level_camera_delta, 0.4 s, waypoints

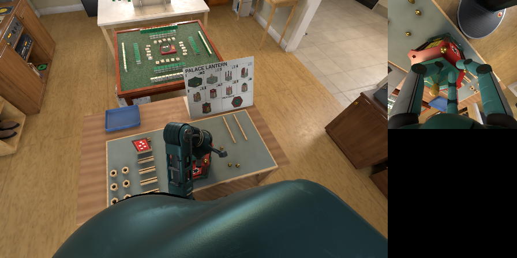R 16 654 289, 0 100 -2, -86 -1 -52, 20, tips 0 -18 152, 16 9 153, -15 9 153. Base. Head -37 57. Camera 893, 0 84 54, 100 0 0

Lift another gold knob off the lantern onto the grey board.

R449516482502502500500t500500500i500500500m500501500 B500500500
